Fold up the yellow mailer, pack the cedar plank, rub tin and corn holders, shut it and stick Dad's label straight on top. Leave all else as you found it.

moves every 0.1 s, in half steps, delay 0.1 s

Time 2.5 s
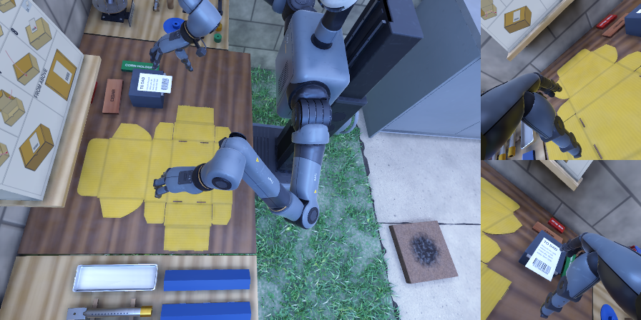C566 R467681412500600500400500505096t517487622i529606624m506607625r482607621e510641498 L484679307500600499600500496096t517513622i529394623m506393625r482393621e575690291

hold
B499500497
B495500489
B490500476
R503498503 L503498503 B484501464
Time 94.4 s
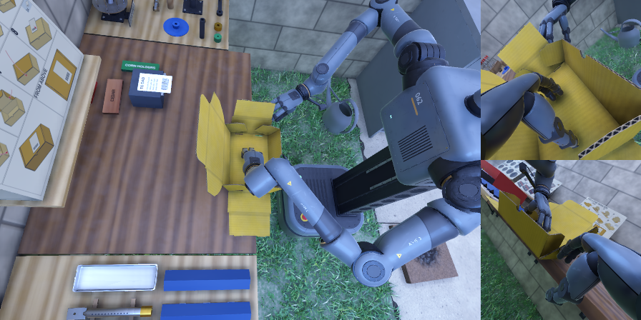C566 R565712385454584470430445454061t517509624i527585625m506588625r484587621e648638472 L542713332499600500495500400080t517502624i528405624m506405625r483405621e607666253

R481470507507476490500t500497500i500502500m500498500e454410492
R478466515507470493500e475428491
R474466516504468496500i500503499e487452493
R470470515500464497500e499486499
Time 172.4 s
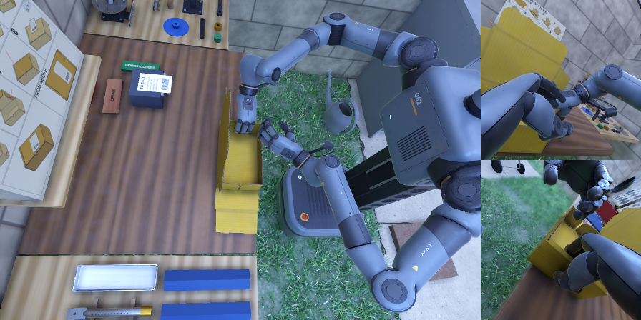C566 R534710374491600496501497400003t517539622i525559624m506559623r486559620e608654449 L556683366482526595596527511040t516481624i526425625m506425625r485425621e611660243

L485536545
Rt501521491m500488493 L494538517
L499534501r500498500
L497532497m500496501
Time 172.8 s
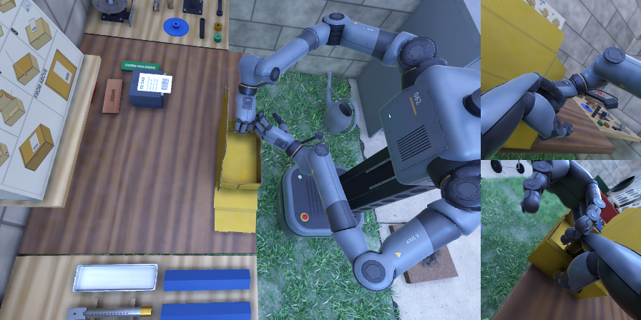C566 R534710375492600496501496400003t517539622i525559623m506559623r486559620e608654448 L554690375481526595596526512038t516481624i526425625m506428624r485426621e610666250

L496530498
L496530498m500495501
L496528498m500496500
Lr500501500
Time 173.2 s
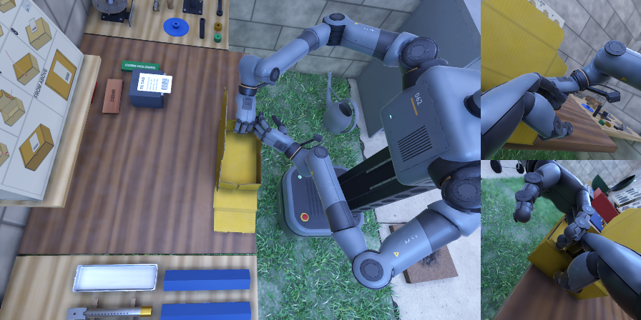C566 R534710375492600497500497400003t517539622i525559624m506559623r486559620e608654448 L554693375480526595595529512040t516481624i526425625m506425625r485423621e611669251

Lr500502500
L493526496
Rt501512495i500492497m500493496r500499500 Lm500497500
Rt500501500i500499500m500499500r500499500 Lr500503501
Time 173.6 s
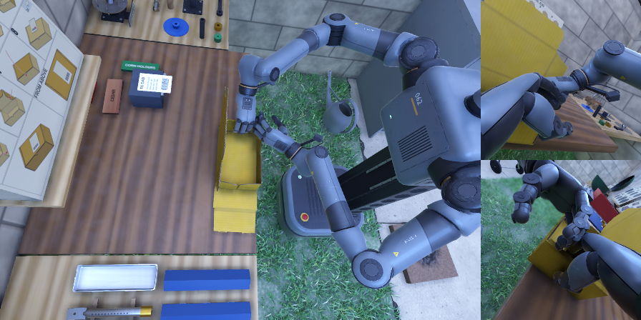C566 R534710375492600496500496400004t517539622i525559624m506559623r486559620e608654448 L554693375480526595595529512040t516481624i526425625m506425625r485423621e611669251

R500494497t500499500i500501500m500501500r500501500
Lr500504500
R500494500
hold
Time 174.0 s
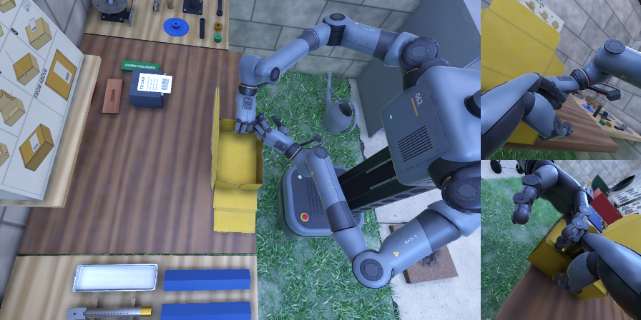C566 R534710375492600496500496400008t517537623i525561624m506561623r486560620e608654448 L554693375479526594595529513040t516481624i526425625m506425624r485423621e611669251

R499498499 Lr500504500
R497498500 Lr500504500
Rt500502499i500498499m500498499 Lm500498500r500505500
hold
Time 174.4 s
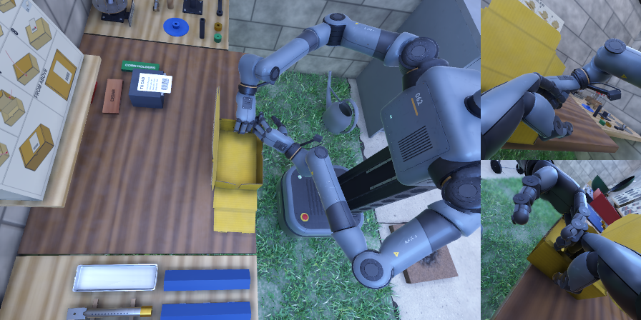C566 R534710375492600496501496400007t517537622i525561624m506561623r486560620e608654448 L554693375480526594595529512040t516481624i526425625m506424624r485424621e611669251

hold
hold
Rt500498501i500502501m500502501r500500501 L494526497
R500498500t500499500i500501500m500501500 L494528497r500505500
R500496500r500501500 L494530497
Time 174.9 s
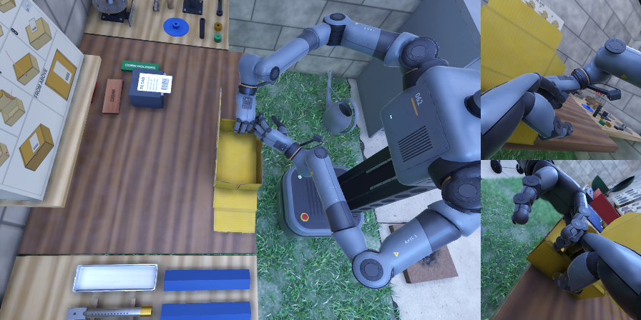C566 R533710375492600496501496400009t517536622i525562624m506561623r486561620e608654448 L554693375480526595595529512040t516481624i526425625m506424624r485424621e611669251

R499498499r500501499
Rt500499500i500501500m500501500r500501499e501492504 L494532497r501506499
Lm500499501
hold
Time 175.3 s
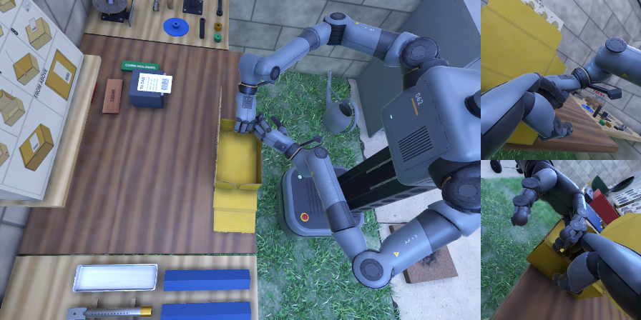C566 R533709375492600496500496400010t517536622i525563624m506562623r486562620e607653448 L554693375480525595595530512040t516481624i526425625m506424624r485424621e611670251

Rm500499500
Rt500498501i500500501m500500501r500500501 L496528498t500503500i500498500m500497500r500503500
Rt500500501i500498501m500497501r500497501 L499510499t500508500i501492500m500491499r500497500
R499500499t500501501i500497501 L502490496t500514500i501487500m500485499r499490501
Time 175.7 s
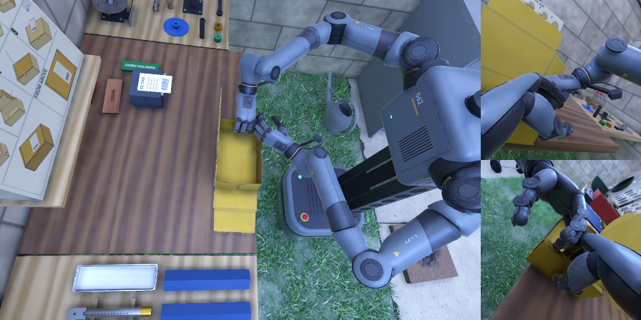C566 R533709375491600496501496400012t517534623i525563625m506562624r486561621e607653448 L554693375480526594595529512045t516484624i526423625m506423625r485423621e611669250

Rt500502501i500495500m500496501r500496500 L505468485500504492500t500517500i502484500m500480499r499488501
R501500501t500503500i499494499m500495500r500495500 L509452469503506497500t500519500i501485500m500474498r498478500
Rt500499500i499494500m500495500r500495500 L516454447504506502500t501518499i502483499m500471496r498481499
R507500499t500506498i500496499m500498499 L516466427503508503500t501514497i501487498m500470494r498483499
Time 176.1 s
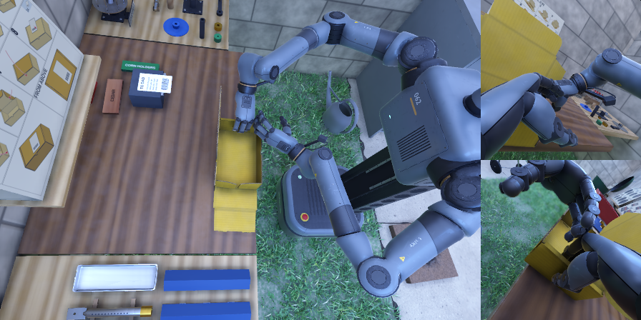C566 R533709375492600496501496400007t517534624i525558625m506558625r487557621e607653448 L556685368483526595596526510090t516505624i528402625m506396623r483402622e612661243

R517500501t502520493i499491497m500496498r500497499 L514482421505514506500t501507498i501492498m500489499r499491499
R527502502500496500500t504533486i499485493m500494496r500496498 L509494422507518507500t500504499m500503503
R527502502t505534483i499482491m500492495r500495498 L506502431507518507500m500510504
R524502499500496500500t505533484i498480491m500491496 L505506444504516507500r500499500
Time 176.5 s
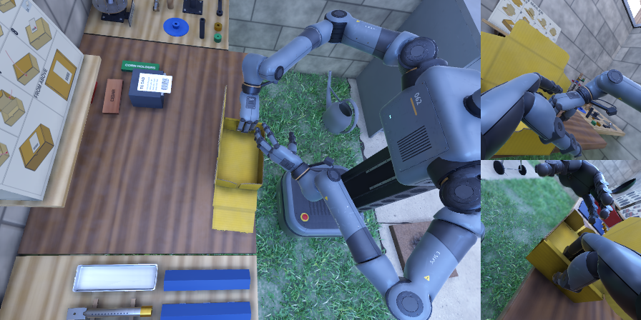C566 R538709375491600496503496400003t517538623i525559625m506557624r487555621e610652451 L559683352494521597595531500096t517513622i529398625m506389624r482394621e628660231

R521502499 L503508451504514507500m500504501
R523502501500498500500i498478490 L502510449505514506500e632638549
R525502501500496500500t504532484 L499516435505514506500e628638577
R524502502 L501516428507514507500e587590572
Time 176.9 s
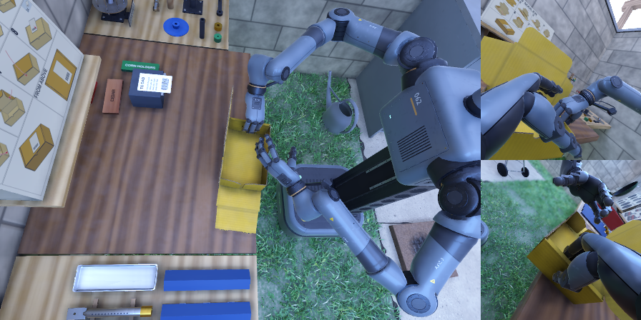C566 R543709375491600496505496400003t517538623i525559625m506557624r487554621e613652454 L560685341504519598593535489096t517513622i529398625m506393625r482393621e652684239

R514504500 L502512426510520510500e542550551
L502510429510522510500
L501504455507514507500
hold
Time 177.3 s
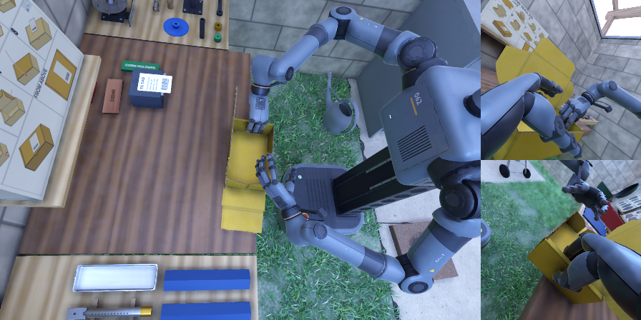C566 R544709375491600496505496400003t517538623i525559625m506557624r487554621e614652455 L560687327516515598589541480096t517513622i529398625m506393625r482393621e658691246

hold
L500498503
R500502500500498500500 L502500496499500501500
R499502501500496500500 L514510474493490510500
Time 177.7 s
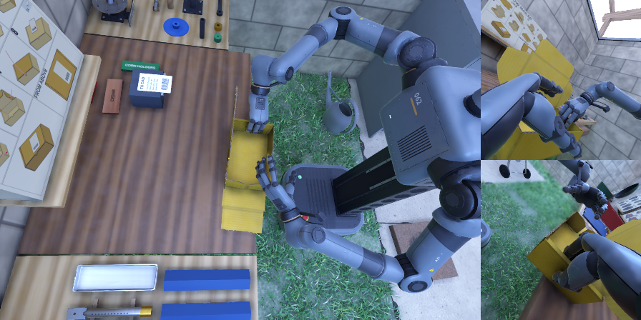C566 R545709375491599496506496400003t517538623i525559625m506557624r487554621e614652455 L561687326516515598588542479096t517513622i529398625m506393625r482393621e658691246

R499502501500492500500 L527520450487480518500
R499502501500490500500 L534522440484476521500
R497502500500492500500 L533524442482476522500
R496502501500492500500 L533526442482476522500
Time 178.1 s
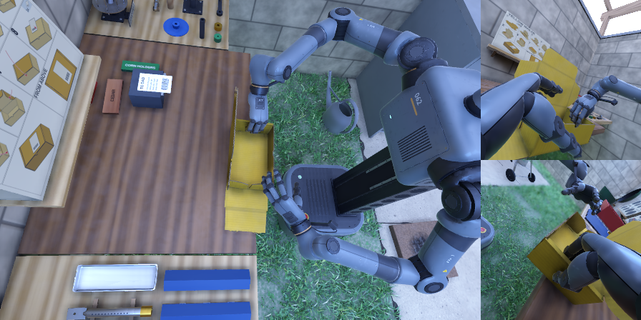C566 R544709375491600495511496401003t517538623i525559625m506557624r487554621e613652453 L566692314496527596584554488096t517513622i529398625m506393625r482393621e674690246

R496502501500492500500 L533526442484476521500
R496502501500492500500 L533524442484476521500e570494525
R496502501500492500500 L533526442484476521500
R496502501500494500500 L534526443482476519500
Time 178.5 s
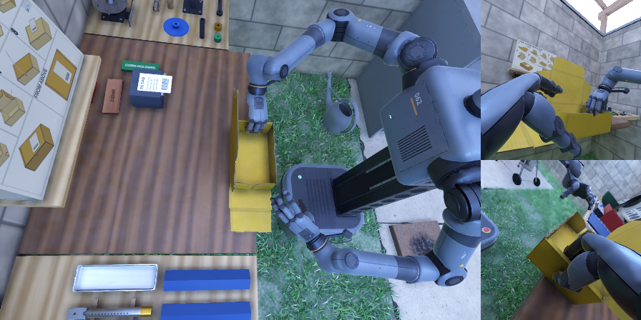C566 R544709375492599494517496401003t517538623i525559625m506557624r487554621e612653452 L572697302476535590576565495096t517513622i529398625m506393625r482393621e687689250

L530528447482476519500
L522532460482478522500
L514534474482478522500
L503538492484476521500
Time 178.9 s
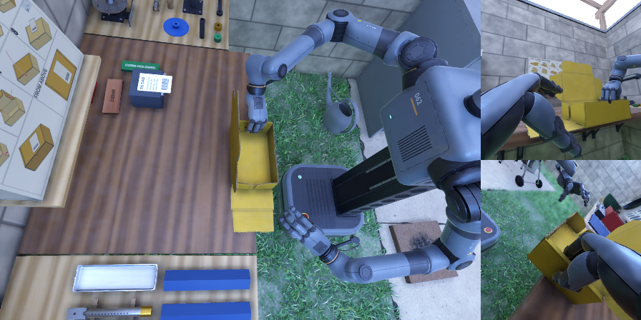C566 R543709375492600494518496402003t517538623i525559625m506557624r487554621e611653452 L577704291451541577563577499096t517513622i529398625m506393625r482393621e700691265

L494542503484476521500
L490544510482476519500e503514555
L488544511482476519500e500508538
L490544510482476522500e496508531
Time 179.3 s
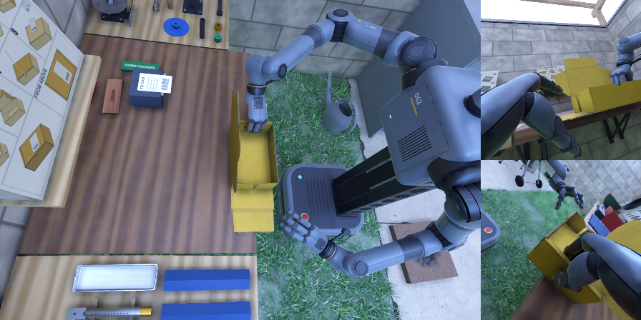C566 R543709375492599494518496402003t517538623i525559625m506557624r487554621e611653452 L574713292432540561550587499096t517513622i529398625m506393625r482393621e701694277

L490544510482476522500e493510531
L490544512482476519500e489512541
L490544512482476519500e480514557
L488544511482476522500e473516561
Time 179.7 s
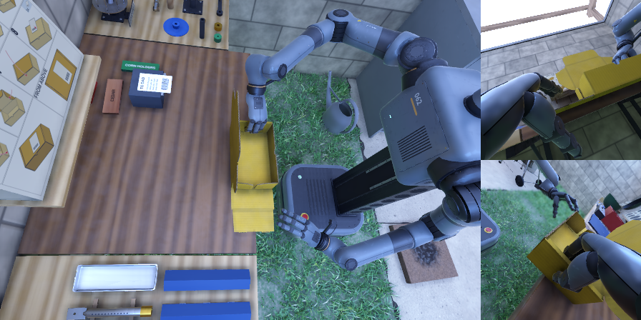C566 R543709375492600494518496402003t517538623i525559625m506557624r487554621e611653452 L571723294416534542535594496096t517513622i529398625m506393625r482393621e698696287

L488540511484478521500e472514543
L493526507488486511500e484508518
Le494500503
L500502500500500500500
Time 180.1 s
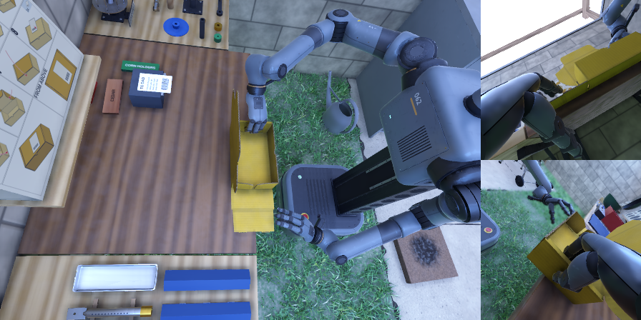C566 R543709375492599494518496402003t517538623i525559625m506557624r487554621e611653452 L570728295409527530526596491096t517513622i529398625m506393625r482393621e695698293

L500500500
R500498500501502499500t502524489i499483493m500493497
R499476493502516496500t500509497i500494498m500498499r500499500 L501500501e507500496
R498448483502526493500t500499500i500501500m500501500r500501500 L506500503500498500500e510498493
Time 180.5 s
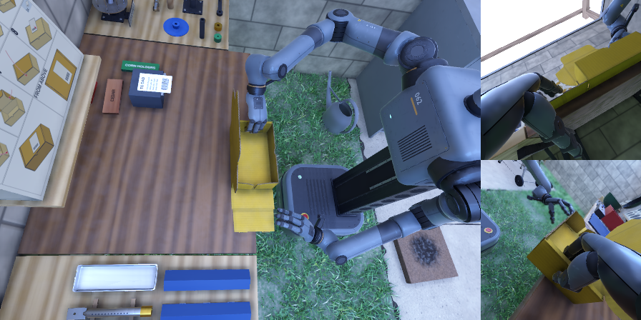C566 R543707375493600495513496401004t517537623i525559625m506557625r487555621e611652452 L570728295409528530526596492096t517513622i529398625m506393625r482393621e695698292

R498420474502520490500t500499500i500502500m500501500r500501500 L510498502500496500500e511494495
R498412466500510489500t500499500i500502500m500502500r500501499 L510500502500496500500e511494495
R496444438500504492500t500498500i500502500m500502500r500502499 L508502503
R494488415t500494500i501505500m500506500r499507499 L507502502500498500500
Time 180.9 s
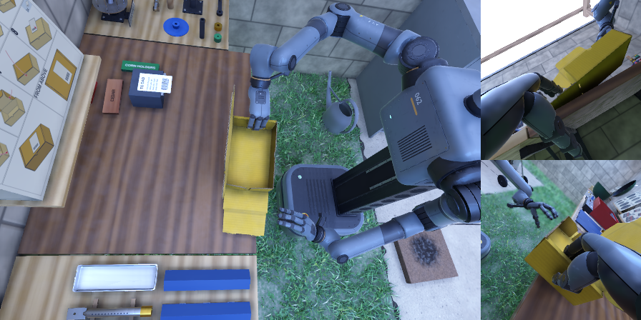C566 R543691366500600497503497400009t517535624i525562625m506560625r487557621e606647449 L572728295408527528526596492096t517513622i529398625m506393625r482393621e697697292

R495534433501500499500t500488500i501510500m500510500r499513500e471516461 L504500502500498500500
R497566467t500484500i501514500m500514500r498517500e489522477
R499582490t500482500i502516500m500514500r498518500e502530487
R500584500t500481500i502517500m500516500r499513501
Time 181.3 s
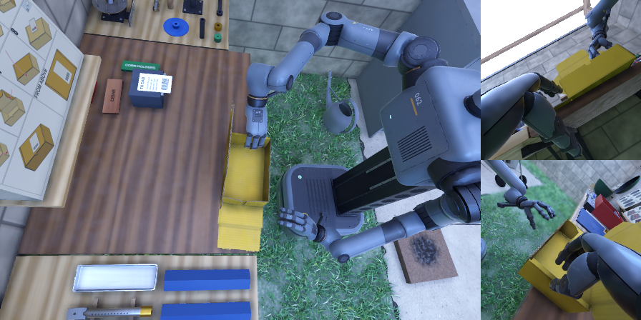C566 R542703356501600498503498400038t517520624i526575625m506573625r485574621e602652442 L572728296408527527526596493096t517513622i529398625m506393625r482393621e698697292

R499568501t500482500i502518500m500518500r499516501
R500548500t500484500i501515500m500518500r499516500
R500534500
R500526500
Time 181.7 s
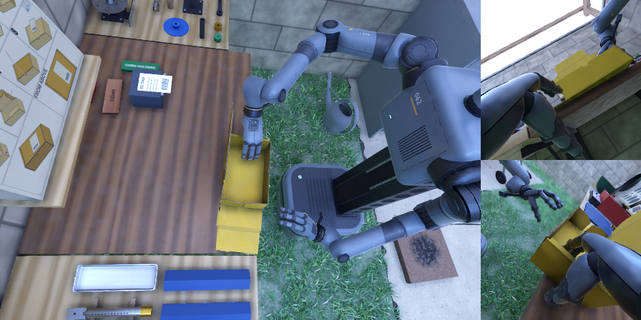C566 R542714357501600497503497400075t517501624i528593625m506592625r483591622e603656441 L572728295408527527526596493096t517513622i529398625m506393625r482393621e698697292

R500516500m500502500
R501516501m500503500
hold
Rm500504500
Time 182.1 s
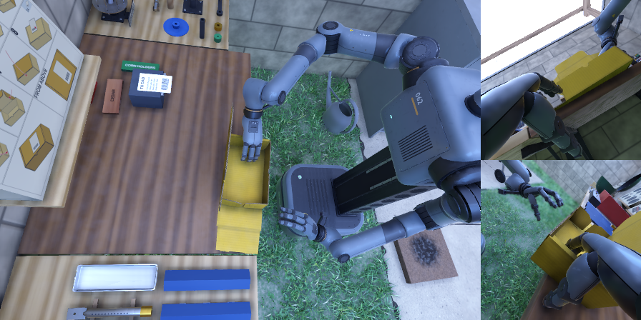C566 R542715356499600497503497400079t517498624i528595625m506593624r483595621e603657441 L572728296408527527526596493096t517513622i529398625m506393625r482393621e697697292

Rm500505500
hold
Rm500505501 L497502500
Rt500501500i500499500
L497502500
hold
Rm500504501
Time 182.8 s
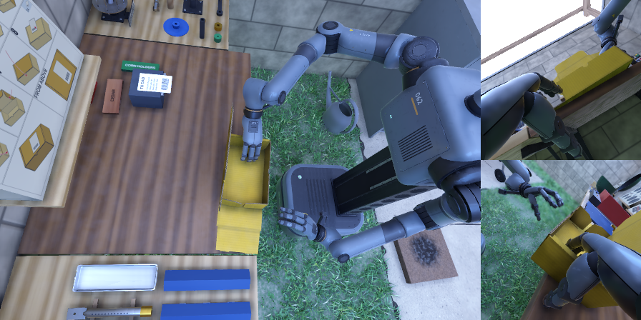C566 R542715356499600497503497400079t517499624i528594625m506594624r483595621e603657441 L572728295408527527526596493096t517513622i529398625m506393625r482393621e697697292

Rm500505501
R501498501 L497500494
R501468501 L496500487
R500434500500502500500m500501500 L498500483
R501416499500504500500m500497500 L501500480500502500500
